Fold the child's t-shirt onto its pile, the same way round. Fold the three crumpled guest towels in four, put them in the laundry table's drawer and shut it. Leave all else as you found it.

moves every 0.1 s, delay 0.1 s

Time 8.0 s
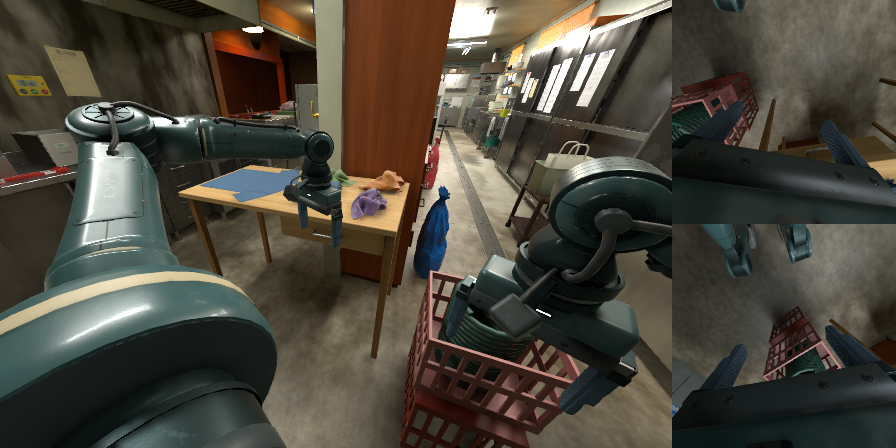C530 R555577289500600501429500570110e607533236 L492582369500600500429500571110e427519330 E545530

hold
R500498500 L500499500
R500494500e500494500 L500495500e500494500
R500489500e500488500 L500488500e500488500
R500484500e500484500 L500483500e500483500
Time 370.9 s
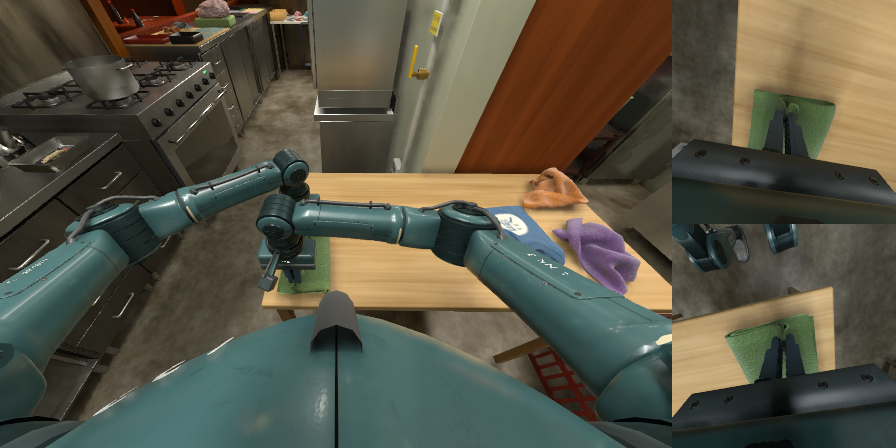C549 R478629312499600499400499499007e553575303 L478629347500600500600500501005e420572300 E500549

hold
hold
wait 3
R501500500500500499500 L503500500
R502500499 L506500500
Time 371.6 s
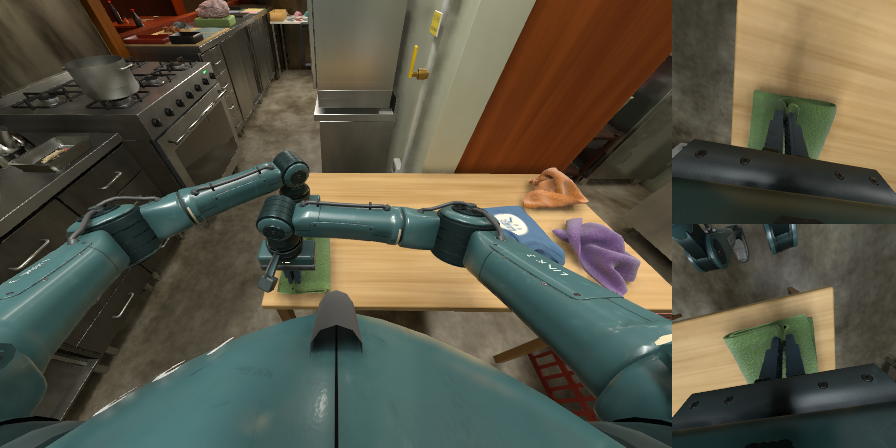C549 R478629312499600499400499499007e553575303 L478629347500600500600500501005e420572300 E500549

R502500499 L506500500
R501501500500501500503 L505500500500500499510
R499501500 L502501500500500499505
R497502500500500500508 L498502500500500500513
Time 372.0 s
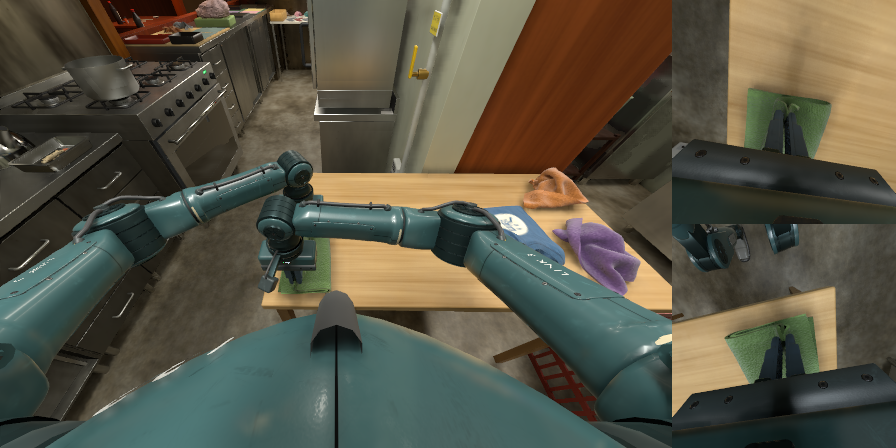C549 R478629312500600500400500500010e553575303 L480629347500600500600500501011e421572300 E500549

R496502500 L496503500
R495501500500500500509 L495502500500500500512
R495501500 L495502500
R496502500500500500509 L496502501500500500509
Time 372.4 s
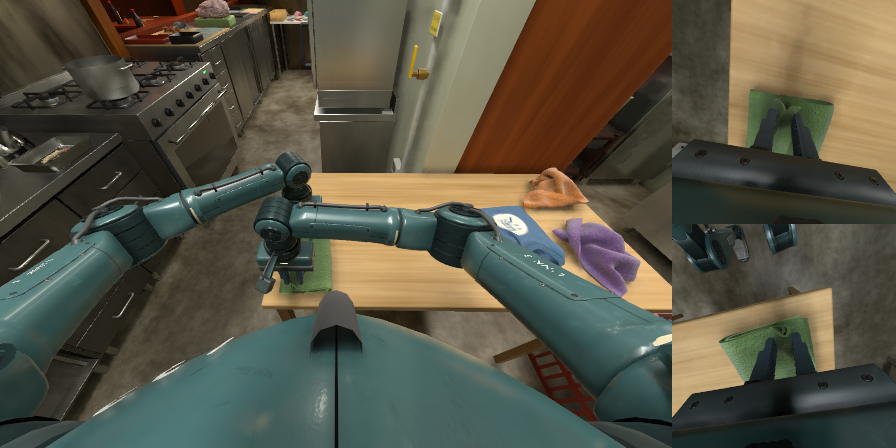C549 R476630312500600500400500500027e551575303 L479630346500600500600500501027e420573300 E500549

R496502500 L496502501
R496502500500500500509 L495502500500500500509
R495502500 L495502500
R496502500 L496501500
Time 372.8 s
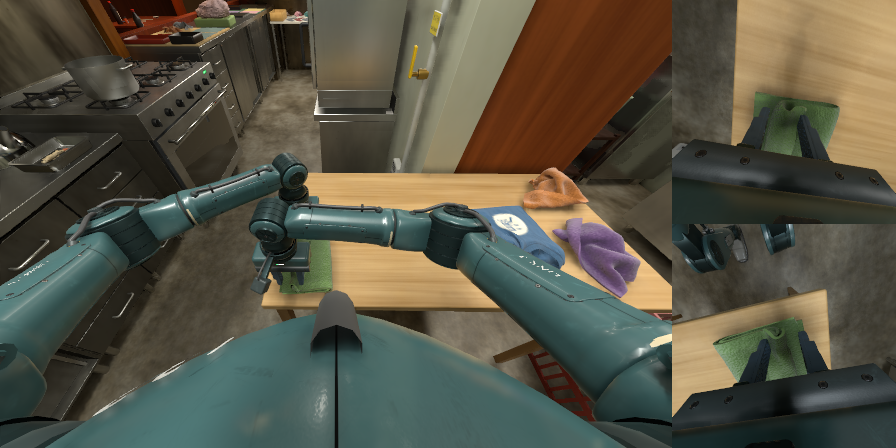C549 R475630312500600500400500500045e549575302 L477630347500600500600500501045e419573299 E500549

hold
R498501500 L498501500
R496501500 L496501500
R493500500 L492501500
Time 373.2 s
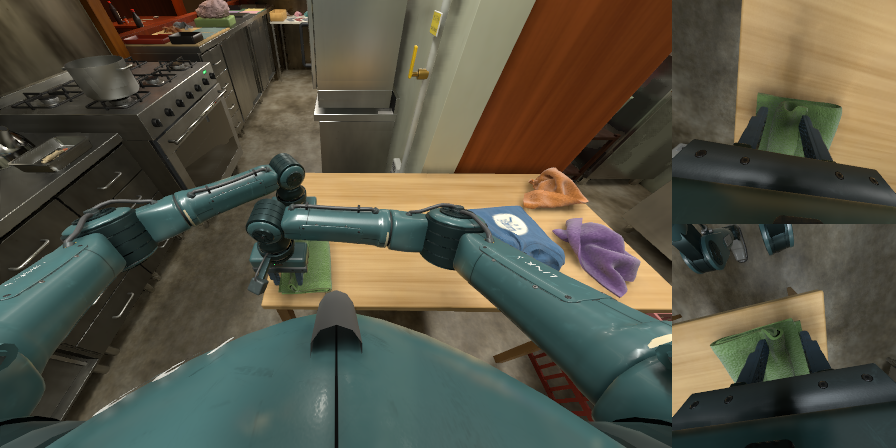C549 R473631312500600500400500500045e547575302 L476631347500600500600500501045e418573299 E500549

R492500500 L490500500
R492500501 L491500500
R492501501 L491501500
R491501500 L491501500
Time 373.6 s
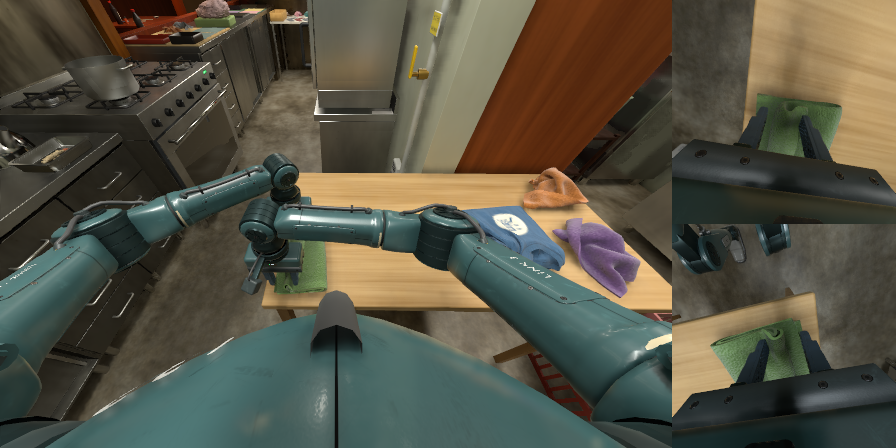C549 R470631312500600500400500500045e544575302 L472631347500600500600500501045e415573297 E500549

R492501500 L491500500
R492500500 L491500500
R492500500 L491501500
R492501500 L491501500
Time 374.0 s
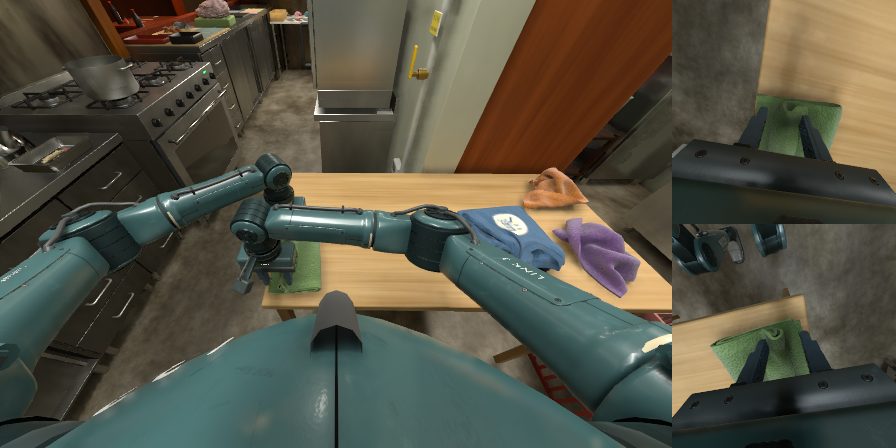C549 R467631312500600499400500500045e540575301 L468631347500600500600500501045e412572296 E500549

R492501500 L491500500
R492501500 L490500500
R492500501 L490501501
R491500500 L491501501
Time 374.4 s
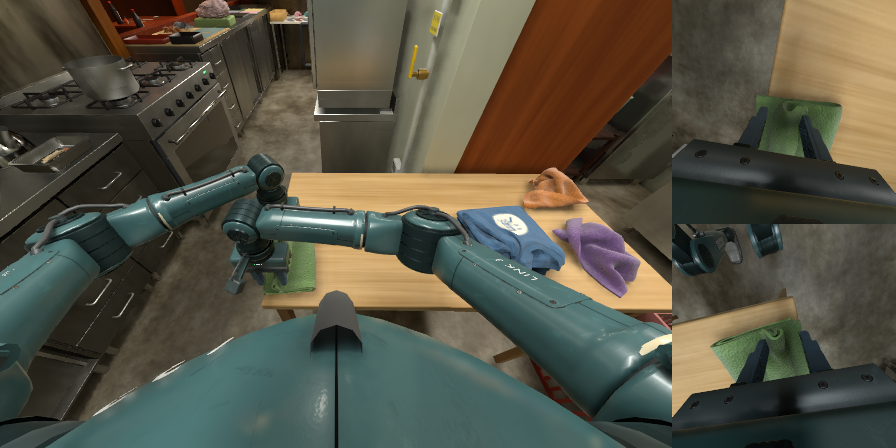C549 R463631312500600500400500500045e536574300 L464631346500600500600500501045e409572295 E500549

R492501500 L491501500
R492499500 L491499500
R495492501e495492502 L494492500
R497485500 L497484500
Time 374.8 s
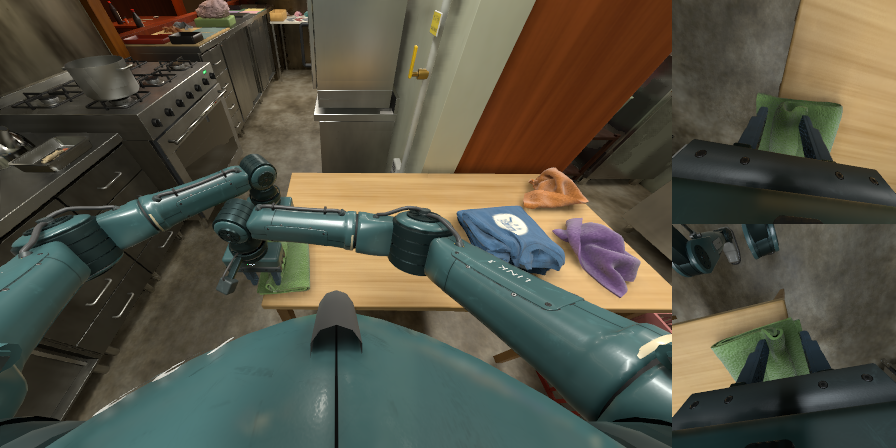C549 R460630312500600499400500500045e533572299 L460630346500600500600500501045e407571293 E500549

R499481500 L499480500
R499481500 L500481500
R499489500 L500489501
L500497500
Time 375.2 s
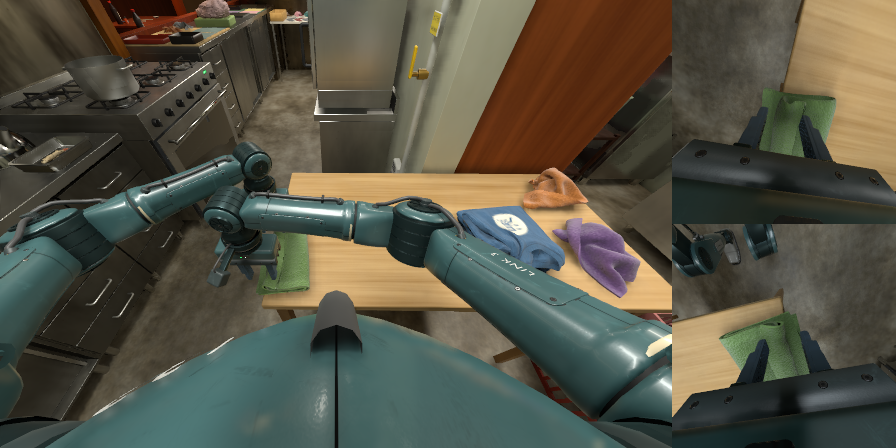C549 R459622312500600500400500500045e533570301 L459622347500600500600500501045e406568294 E500549

R500500500 L500500500
hold
R501500500500500500495 L500500500500500500495
R504500502 L503500499
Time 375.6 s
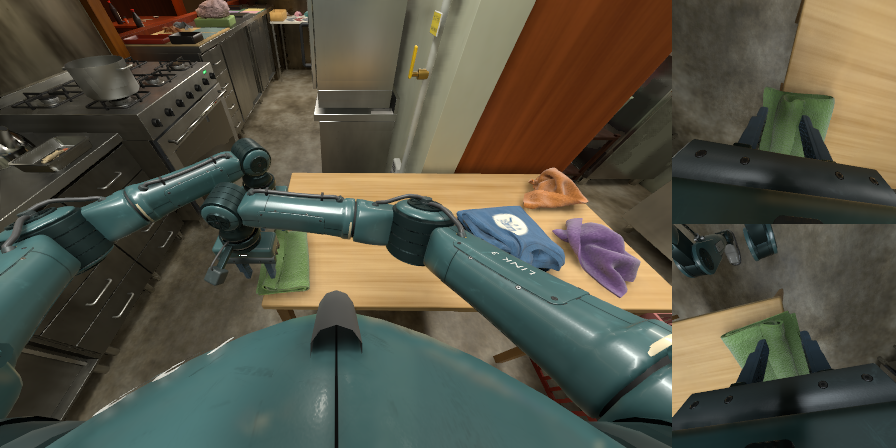C549 R459622312500600500400500500045e533569301 L459622347500600500600500501040e406568294 E500549

R509500503501500500491 L507501498500500500492
R513501505 L511502497
R516502506 L513502497500500500491
R516503506 L514503497
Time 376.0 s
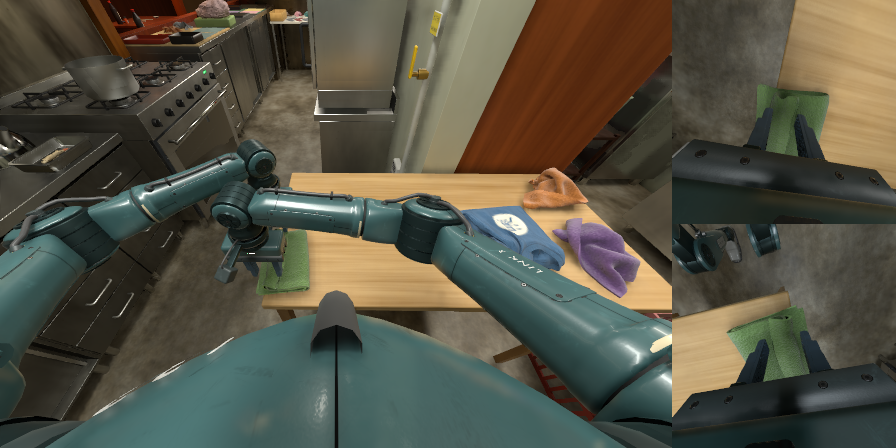C549 R464623314500600501400500500038e539570302 L464622345500600500600500501023e408569295 E500549

R516503505500500500491 L514505497501501500491
R516505504 L512506498
R515506503500500499491 L512507499500500500495
R513509502 L511509500
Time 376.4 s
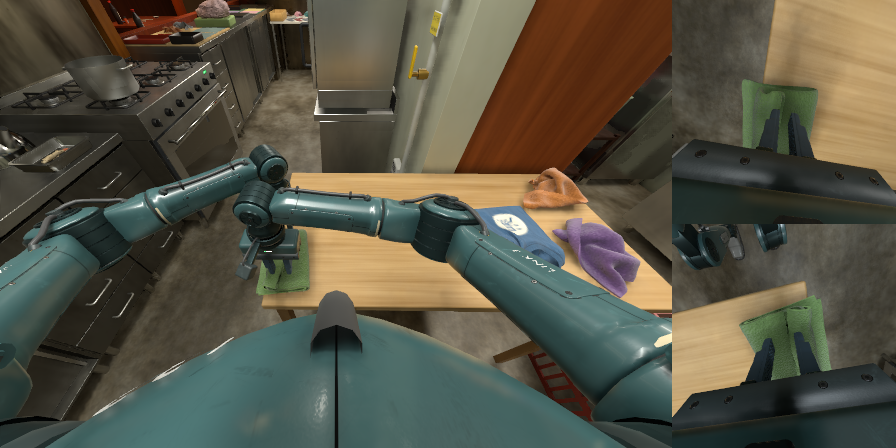C549 R471624316500600501400500500020e545572303 L469625345500600500600500500008e412571297 E500549

R512512501500500500491 L509511500
R510513501 L507511500
R507512501500500500496 L505511500
R504508500 L503508500
